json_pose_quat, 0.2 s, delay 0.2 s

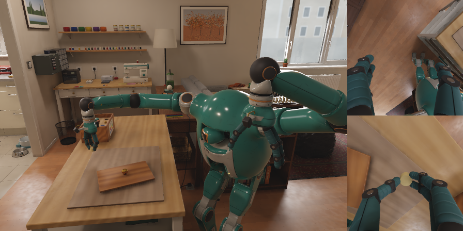R 550 -488 99, 2 1 -100, 5 -100 -1, 18, tips 0 -18 146, 12 17 147, -12 17 147. L 425 325 335, 0 0 -100, 0 -100 0, 126, tips 0 75 145, 12 -74 147, -12 -74 147. Base. Camera 999 572 662, -66 -67 -34, -71 71 -1
{"right": {"position": [0.550, -0.488, 0.099], "rotation": [0.007, -1.000, -0.024, -0.009], "gripper": 0.018, "thumb": [0.000, -0.018, 0.146], "index": [0.012, 0.017, 0.147], "middle": [-0.012, 0.017, 0.147]}, "left": {"position": [0.425, 0.325, 0.335], "rotation": [0.001, 1.000, 0.000, -0.001], "gripper": 0.126, "thumb": [0.000, 0.075, 0.145], "index": [0.012, -0.074, 0.147], "middle": [-0.012, -0.074, 0.147]}, "base": [0.000, 0.000, 0.000]}

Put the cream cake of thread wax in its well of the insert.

{"right": {"position": [0.476, -0.584, 0.129], "rotation": [0.009, -0.999, -0.045, -0.007], "gripper": 0.003, "thumb": [0.000, -0.008, 0.142], "index": [0.012, 0.009, 0.144], "middle": [-0.012, 0.010, 0.144]}, "left": {"rotation": [0.001, 1.000, 0.000, 0.000]}}
